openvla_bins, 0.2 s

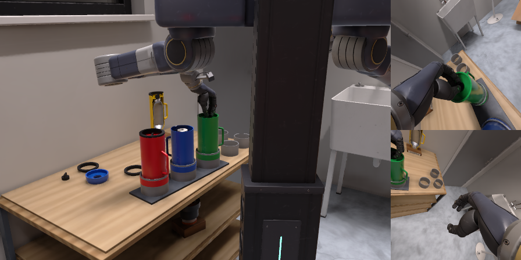R 404 -163 1295, 1 95 31, -22 -30 93, 43, tips 15 17 124, 24 76 125, 6 76 125, -10 40 66, -22 39 59. L 49 -63 1407, 3 95 30, -66 24 -71, 1, tips 15 -41 123, 23 -62 126, 5 -53 123, -10 -42 57, -22 -41 52. Base. Camera 615, -1 -95 -31

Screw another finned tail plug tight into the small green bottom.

128 128 128 128 128 128 116 128 128 128 128 128 128 128 128 128 128 128 128 128 128 128 128 127 128 129 184 145 0 128 126 126 128 129 127 128 128 128 128 128 128 128 128 128 128 128 128
